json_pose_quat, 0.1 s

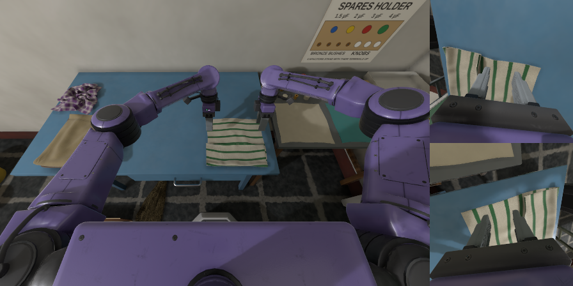R 546 -209 862, -26 0 -97, -97 1 26, 46. L 547 24 862, -26 0 -97, 97 -1 -26, 46. Base. Head 0 60. Camera 117 0 1436, 50 0 -87, 0 -100 0
{"right": {"position": [0.546, -0.209, 0.862], "rotation": [0.094, 0.699, -0.703, -0.092], "gripper": 0.046}, "left": {"position": [0.547, 0.024, 0.862], "rotation": [0.093, -0.703, -0.699, 0.093], "gripper": 0.046}, "base": [0.000, 0.000, 0.000], "head": [0.000, 1.047]}

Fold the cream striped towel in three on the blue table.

{"right": {"position": [0.560, -0.209, 0.858], "rotation": [0.078, 0.701, -0.705, -0.077]}, "left": {"position": [0.560, 0.025, 0.858], "rotation": [0.078, -0.705, -0.700, 0.078]}}
